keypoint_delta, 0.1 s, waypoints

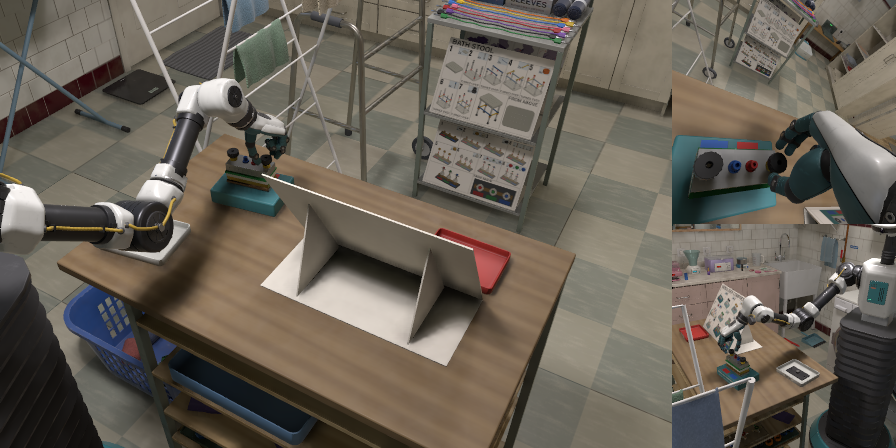R -165 861 1248, -1 100 0, 77 1 64, 32, tips 15 24 124, 24 70 125, 6 70 125, -10 40 64, -21 39 59. Base. Camera 993, 0 65 76, 100 1 0

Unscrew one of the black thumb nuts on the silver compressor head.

R498502501486500531519499466t500500500i500500500m500500500r500500502l500500500 B500500500
